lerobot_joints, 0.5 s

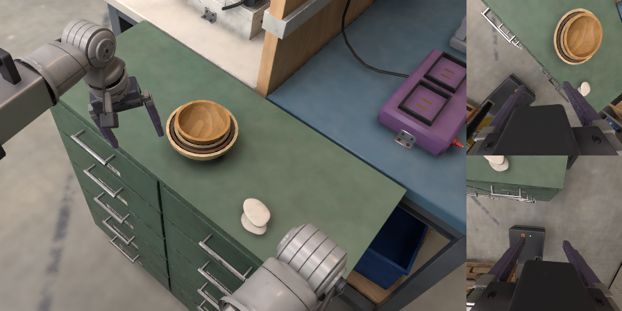R joints 4 37 37 0 -90 -4, 523 -203 182, 0 0 -100, 0 -100 0, 80. L joints 7 63 75 7 -81 46, 623 212 186, 16 -11 -98, 79 -58 19, 80. Torso joints 831. Camera 308 -228 853, 49 33 -81, 64 -77 8
{"right_j1.pos": 4.0, "right_j2.pos": 37.1, "right_j3.pos": 37.1, "right_j4.pos": 0.0, "right_j5.pos": -90.0, "right_j6.pos": -4.0, "right_grip.pos": 100, "left_j1.pos": 7.1, "left_j2.pos": 62.5, "left_j3.pos": 75.3, "left_j4.pos": 7.3, "left_j5.pos": -81.5, "left_j6.pos": 45.8, "left_grip.pos": 100, "t1.pos": 830.5}

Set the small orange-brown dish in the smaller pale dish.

{"done": true}
